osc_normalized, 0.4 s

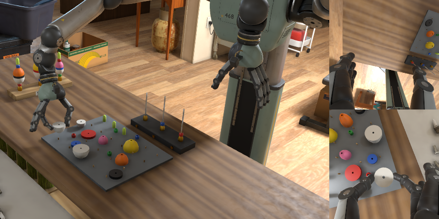R 665 -397 72, 19 46 -87, 92 -38 0, 39, tips 0 -30 145, 23 90 138, 0 27 147, -23 87 140. L 527 189 346, 0 0 -100, 0 -100 0, 126, tips 0 76 145, 23 -74 147, 0 -74 147, -23 -74 147. Base. Camera 1559 603 844, -75 -47 -46, -57 82 8

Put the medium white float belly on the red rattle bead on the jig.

[-0.230, 0.294, 0.359, 0.002, -0.002, 0.294, 0.62, 0.000, 0.000, 0.000, 0.000, -0.012, 0.008, 0.000, 0.000, 0.000, 0.000, 0.000, 0.000, 0.000, 0.000, 0.000, 0.000, 0.000, 0.000, -1.00, 0.000, 0.000, 0.000, 0.000, 0.000, 0.000, 0.000, 0.000, 0.000, 0.000, 0.000, 0.000, 0.000, 0.000, 0.000]
